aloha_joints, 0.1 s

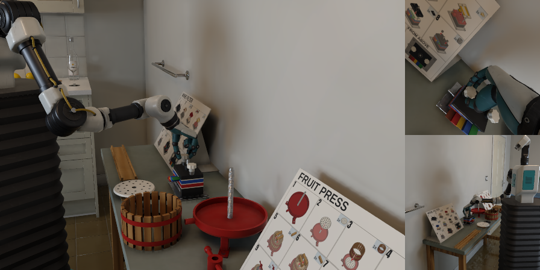R joints 0 32 92 19 -57 23, 450 -448 121, 0 1 -100, 95 -30 0, 26, tips 13 25 124, 25 65 126, 7 66 125, -9 40 59, -21 40 53. Torso joints 447. Base. Camera -539 -1436 596, 71 65 -27, 68 -74 1
[0.003, 0.561, 1.609, 0.329, -0.997, 0.394, 0.27, 0.013, 0.025, 0.124, 0.025, 0.065, 0.126, 0.007, 0.066, 0.125, -0.009, 0.040, 0.059, -0.021, 0.040, 0.053, 0.447, 0.000, 0.000, 0.000]

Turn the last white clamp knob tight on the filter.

[0.080, 0.402, 1.552, -0.080, -1.188, 0.865, 0.11, 0.018, 0.045, 0.119, 0.022, 0.053, 0.122, 0.006, 0.056, 0.121, -0.010, 0.040, 0.058, -0.021, 0.040, 0.053, 0.447, 0.000, 0.000, 0.000]
